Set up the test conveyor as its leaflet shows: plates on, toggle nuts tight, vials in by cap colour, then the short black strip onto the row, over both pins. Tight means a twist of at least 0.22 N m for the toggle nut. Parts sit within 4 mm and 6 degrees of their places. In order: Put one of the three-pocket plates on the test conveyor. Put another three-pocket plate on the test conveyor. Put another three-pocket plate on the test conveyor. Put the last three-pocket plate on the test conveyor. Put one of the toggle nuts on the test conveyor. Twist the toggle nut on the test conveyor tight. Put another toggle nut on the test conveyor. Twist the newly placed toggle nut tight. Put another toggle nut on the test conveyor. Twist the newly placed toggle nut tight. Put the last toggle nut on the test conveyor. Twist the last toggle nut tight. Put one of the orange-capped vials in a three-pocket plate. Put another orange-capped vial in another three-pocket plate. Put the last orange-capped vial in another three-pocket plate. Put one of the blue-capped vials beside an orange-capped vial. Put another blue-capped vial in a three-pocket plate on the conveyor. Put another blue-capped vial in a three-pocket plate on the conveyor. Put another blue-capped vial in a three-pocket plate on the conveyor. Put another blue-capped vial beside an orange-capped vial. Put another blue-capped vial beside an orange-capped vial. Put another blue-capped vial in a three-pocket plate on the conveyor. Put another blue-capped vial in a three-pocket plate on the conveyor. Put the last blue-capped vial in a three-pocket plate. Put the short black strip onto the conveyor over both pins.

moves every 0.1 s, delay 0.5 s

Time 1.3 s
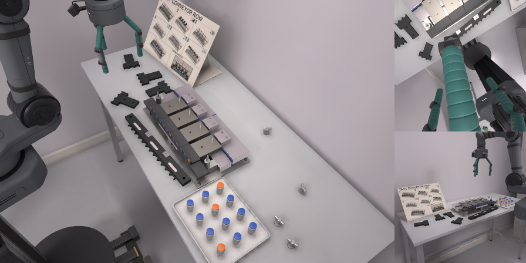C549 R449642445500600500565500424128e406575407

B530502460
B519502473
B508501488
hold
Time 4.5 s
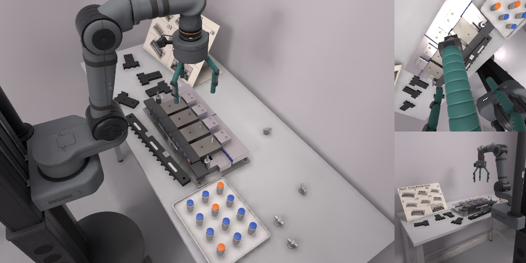C549 R494664438500600500542500409124e443595411

R477522553501488500500
R477524552501487500500
R478526552501487500500
R479528550501487500500
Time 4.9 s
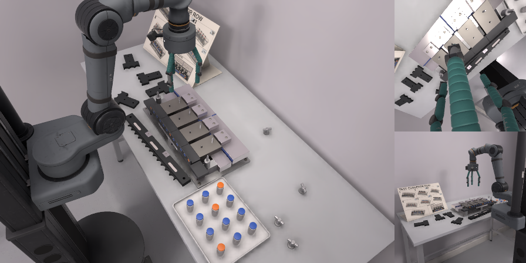C549 R485671460500600499553499415090e442596422

R480531548502487499500
R481534547502487499500
R481537545502488500500
R483541540501489500500
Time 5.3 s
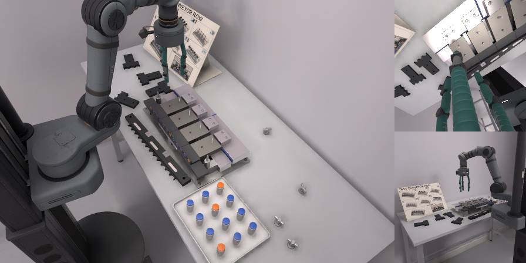C549 R475681482499600499568499426069e442600437

R486545535501490500500
R489546527502491500500
R494543519502493500500
R497537511502495500500
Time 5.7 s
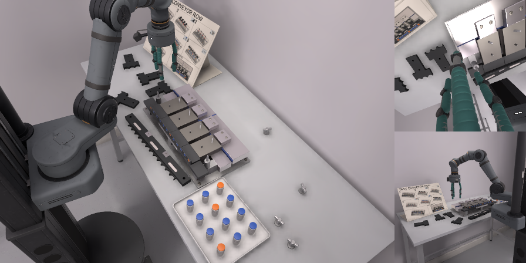C549 R467696502500600499580500440069e442607453

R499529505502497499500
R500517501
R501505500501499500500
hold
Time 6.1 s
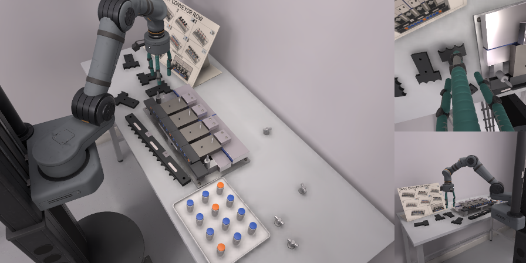C549 R462715514499600499587500451069e442617466

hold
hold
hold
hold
